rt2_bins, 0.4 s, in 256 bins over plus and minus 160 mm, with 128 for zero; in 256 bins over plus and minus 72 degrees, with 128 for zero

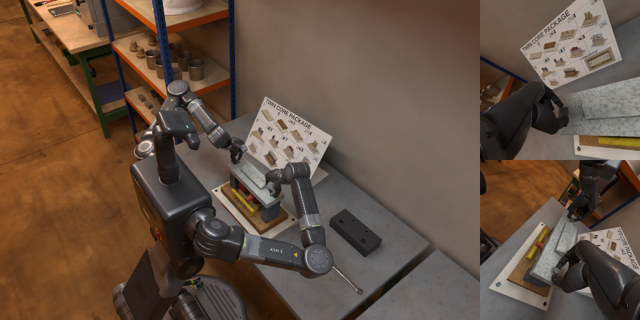R 375 -74 1060, 1 0 -100, 1 100 0, 6, tips 16 31 125, 16 60 126, 7 45 63, -10 43 56, -22 42 51. L 363 164 1059, 0 0 -100, -91 -41 0, 10, tips 15 -29 124, 15 -64 126, 6 -44 74, -10 -40 66, -22 -39 59. Base. Camera -285 -828 2185, 40 60 -69, 83 -56 0

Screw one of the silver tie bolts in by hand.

0 128 127 128 127 128 209 250 127 131 128 128 129 128 127 127 137 128 126 136 128 126 134 128 128 128 128 128 128 246 128 124 128 129 133 128 128 128 128 128 128 128 128 128 128 128 128 128
